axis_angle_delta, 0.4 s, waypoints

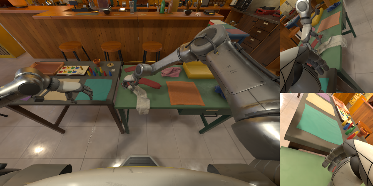R 640 86 902, 0 0 -100, 43 90 0, 45, tips 14 20 134, 25 81 135, 7 82 135, -11 82 131. L 461 342 1000, 0 0 -100, -50 87 0, 69, tips 12 -8 134, 25 -94 135, 7 -93 135, -11 -94 131. Base. Head 0 50. Camera 133 2 1457, 64 0 -77, 0 -100 0

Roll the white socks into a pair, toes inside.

right position: -3.7 -3.7 -0.2; rotation: -0.05 0.06 -1.00 14.0; gripper: 5.2; thumb: 0.0 -0.2 0.0; index: 0.0 0.3 0.0; middle: 0.0 0.3 0.0; ring: 0.0 0.3 0.0
left position: 0.0 0.1 0.0; gripper: 6.9; thumb: 0.0 0.0 0.0; index: 0.0 0.0 0.0; middle: 0.0 0.0 0.0; ring: 0.0 0.0 0.0
base: 0.0 0.0 0.0
